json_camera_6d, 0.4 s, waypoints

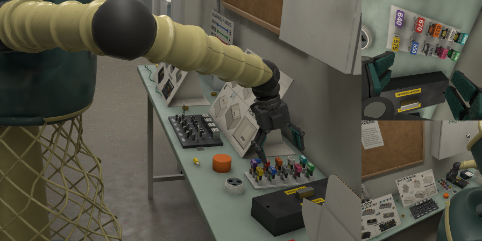R 280 87 1269, 29 88 37, 94 -33 5, 98. Camera 1532, 2 -92 -38
{"arm": {"position": [0.280, 0.087, 1.269], "rotation": [-0.167, -0.336, 0.927, 0.943, -0.328, 0.051], "gripper": 0.098}}

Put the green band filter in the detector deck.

{"arm": {"position": [0.369, 0.112, 1.316], "rotation": [-0.176, -0.543, 0.821, 0.984, -0.117, 0.134], "gripper": 0.027}}
